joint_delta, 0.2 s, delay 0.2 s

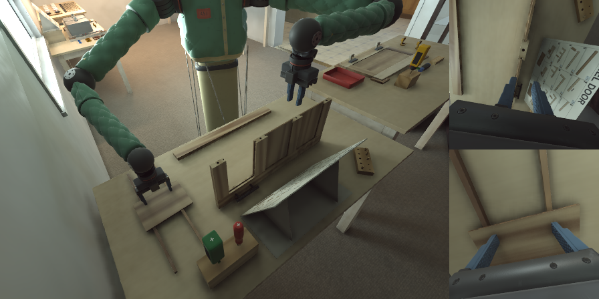R joints 57 46 -78 87 68 -77 12, 803 -315 29, 0 0 -100, -49 87 0, 100. L joints 80 53 -79 114 85 -95 1, 705 238 352, 0 0 -100, 86 52 0, 30. Torso joints 831. Base. Camera 1365 -35 782, -72 2 -69, 9 99 -7

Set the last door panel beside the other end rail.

R496524490529500508509500 L500499500499500499500500 B500500500
